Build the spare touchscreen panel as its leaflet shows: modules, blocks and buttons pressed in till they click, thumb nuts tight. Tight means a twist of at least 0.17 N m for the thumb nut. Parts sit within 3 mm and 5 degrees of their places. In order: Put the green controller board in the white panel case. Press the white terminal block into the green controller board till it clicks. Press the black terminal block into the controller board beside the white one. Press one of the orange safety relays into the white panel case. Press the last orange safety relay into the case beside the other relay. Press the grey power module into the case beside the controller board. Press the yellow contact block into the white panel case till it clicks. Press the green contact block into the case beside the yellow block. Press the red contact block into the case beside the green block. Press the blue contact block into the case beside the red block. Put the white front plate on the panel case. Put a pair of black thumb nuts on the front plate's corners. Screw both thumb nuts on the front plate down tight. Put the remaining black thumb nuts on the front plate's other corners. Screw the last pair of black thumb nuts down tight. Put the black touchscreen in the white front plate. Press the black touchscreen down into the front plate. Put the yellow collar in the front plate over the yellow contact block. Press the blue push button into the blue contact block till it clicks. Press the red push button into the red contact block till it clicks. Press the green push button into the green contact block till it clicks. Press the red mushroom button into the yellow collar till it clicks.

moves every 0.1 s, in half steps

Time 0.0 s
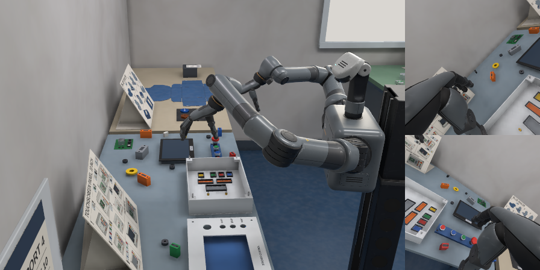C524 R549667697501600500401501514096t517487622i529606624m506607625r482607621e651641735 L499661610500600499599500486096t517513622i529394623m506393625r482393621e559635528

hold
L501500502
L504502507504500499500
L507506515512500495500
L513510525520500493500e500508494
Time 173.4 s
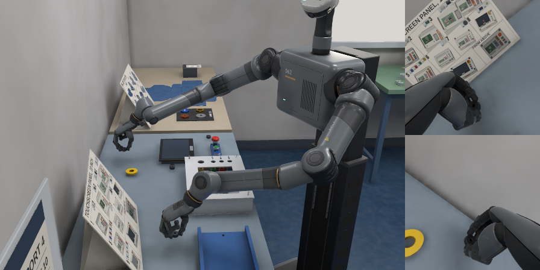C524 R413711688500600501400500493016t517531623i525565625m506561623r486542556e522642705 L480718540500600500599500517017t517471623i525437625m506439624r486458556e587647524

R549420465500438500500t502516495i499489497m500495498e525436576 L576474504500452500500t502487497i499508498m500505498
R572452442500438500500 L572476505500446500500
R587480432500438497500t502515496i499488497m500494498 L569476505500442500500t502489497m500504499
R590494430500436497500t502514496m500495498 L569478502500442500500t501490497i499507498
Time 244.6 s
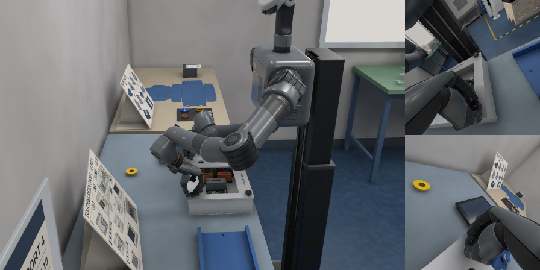C524 R488709664500600500456500590020t515528623i525565625m506564624r487542557e575678687 L491709588500600500410500456021t518473623i525435625m506437624r487458557e528634522

Rt501498500i500503500m500502500 Lt500502500i500498500m500496500
R502498499500500500500t501493500i501507500m500508500r500499503 Lt500507500i501492500m500491500r500501503
Rm500508500r500499505 Lr500501505
Rm500507500r500499507 L498500501t499504500m500494501r500502506
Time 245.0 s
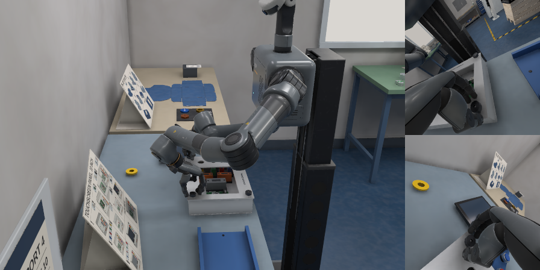C524 R488709664500600500456500590033t516522623i526572625m506571624r487540561e574678687 L492708588500600500410500456035t517479623i526428625m506429624r487459561e528634523

R498500501r500499506 Lr500501506
R498500501r500500504
Rr500500502 Lm500499500r500500503
Rr500500501
Rr500500501
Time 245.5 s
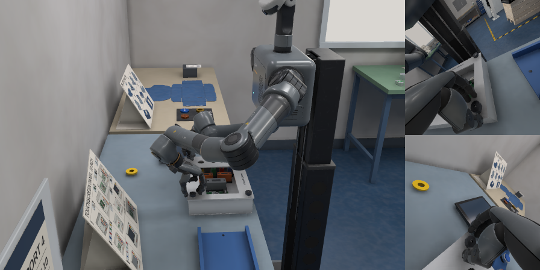C524 R488709664500600500456500590035t516521623i526573625m506573624r487540566e574679687 L492708588500600500410500456037t517480623i526427625m506427625r487460566e527634523

R500500500500496500500 L500500500500498500500
R500498500500460500500e511494553 L500498500498460501500
R500496503500414500500 L499496498498414501500
R503496503500390500500 L500496497498390501500e575474443
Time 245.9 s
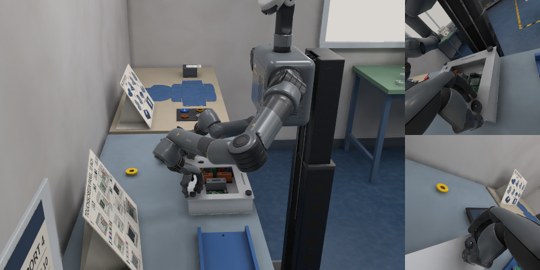C524 R487709664500600500422500563035t516521623i526573625m506573624r487540566e577677699 L491708587500600499436499423037t517480623i526427625m506427625r487460566e533633518

R504496502500386500500e516452646 L502498499500384500500
R500498500500388500500 L500498497501386502500
R497500500500390500500 L497500497500390503500
R498500501498398501500e462416623 L499502498498398501500e586502478
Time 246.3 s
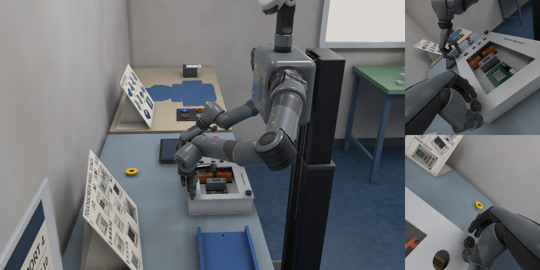C524 R487709664500600501401500483035t516521623i526573625m506573624r487540566e576665728 L491708587500600498515498401037t517480623i526427625m506427625r487460566e550627508

R500498500497408500500 L501500502501408502500
R500498500497412500500 L503498503503412503500e588548505
R499498498499410498500 L503498503500410503500
R497498500500406500500 L503500500498406501500
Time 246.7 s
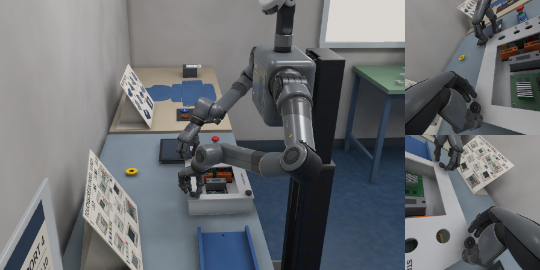C524 R488709663500600501435501424035t516521623i526573625m506573624r487540566e560644748 L492707587501600499574499433037t517480623i526427625m506427625r487460566e569637509

R497498503500408500500 L499500498500404503500
R497498505499412498500 L499502498498408504500
R497498505499414498500t500501500i500499500m500499500e417448494 L500502497497412503500t500498500i500503500m500502500
R497498503499410498500t500507500i499493500m500493500 L502500499497406500500t500493500i499506500m500508500
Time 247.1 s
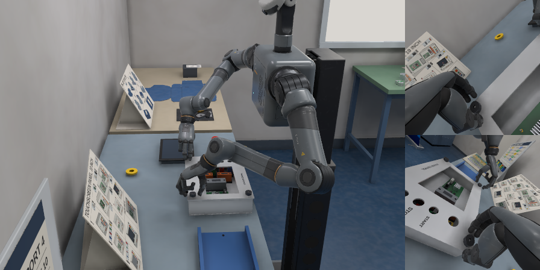C524 R488710664499600501497501400034t516521623i526572625m506573624r487540566e539626752 L492708587500600500600500496035t517479623i526429625m506428625r487460566e586659526

R500498497500400497500t500508500i499492500m500492500 L501500502497398500500t500489500i499506500m500511500
R499496496500392497500t501504500i500498500m500499500 L500500500497392500500t500496500i499506500m500506500
R499498496500386497500i500498500m500499500 L501502502497388500500t500496500i499506500m500504500
R500500497502384499500t500503500i500496500m500495500 L500502503497384500500t501500500i500502500
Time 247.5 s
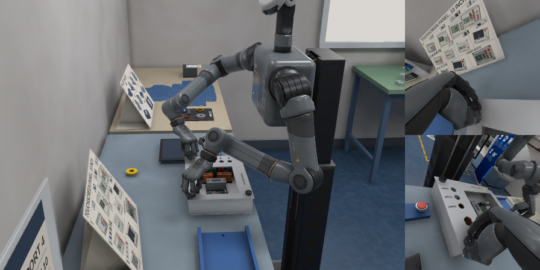C524 R488710664499600500572500431023t517527623i525567625m506568624r487540566e524630743 L492708586500600501570499571020t516473624i525436625m506437625r487460566e587675555

R500502497502384499500m500495500 L500504503497384500500t501495499i500502499m500503499r500500499e451530635
R499500498502444499500t500504500m500496500 L501502502497446500500t501490497i500504498m500505498r500500497
R499500498502538499500t501503499i500498499m500500499 L500502500497540500500t501488497i500506498m500506497
R502500499500598500500t501507498i500495498m500498499r500500498e556484552 L502500499500596500500t501492498i500504499m500504498r500500497
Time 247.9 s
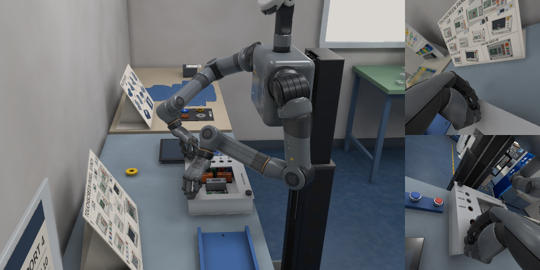C524 R488710664500600500580500440018t517529623i525565625m506563624r487540566e518633737 L492709586500600500562500579017t517471623i525438624m506439624r487460564e583678566

R501498502500616500500t501511497i499492498m500496498r500500497 L503500500500614500500t501490497i500503499r500500497
R498498501500612500500i500494499 L502500499500612500500t500490497m500504498e522444361
R500500500497606500500t503512497i499493499m500496499r500500497 L499500498503606500500i500505498r500500497
R500500500497600500500t503512497i499492498m500496499r500500497e572486536 L499500498503600500500
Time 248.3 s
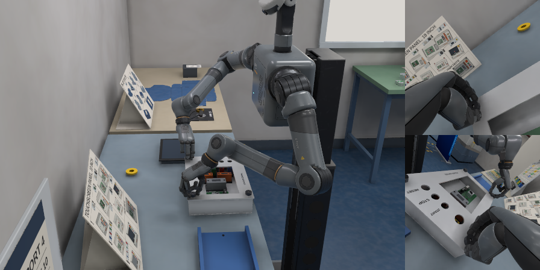C524 R488710664500600501509501400016t516530623i525564625m506561623r487540563e533627749 L492709587500600499600500508016t518470623i525437624m506438624r487460560e588667537

R500500500498594501500e577514524 L499498498503594500500i500504499r500499497
R500500497497588503500r500500497 L497498500503588500500
R502498496497588503500e596566496 L498498501503590500500
R500498494498592501500t502511497m500498499r500501497 L498498501502594499500r500499499
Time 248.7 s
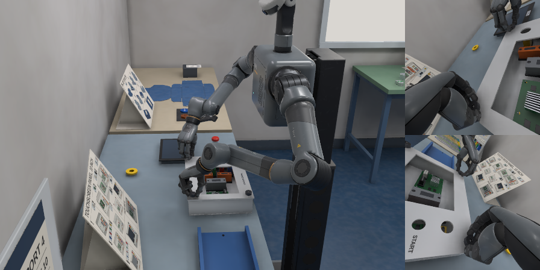C524 R488710664501600501444501417016t515530623i525563625m506561623r487540559e551634752 L492709587500600499581499442016t517470623i525437624m506438624r487459558e579648516

R500500494498596501500t503511497i500494498 L498498501502596499500
R500498497498594501500t504510498i500495499m500499500r500501498 L497498500503592500500
R500498497498590501500r500501499 L496498498504586499500
R500498497500590503500t504512497r500501499 L496498501502588499500
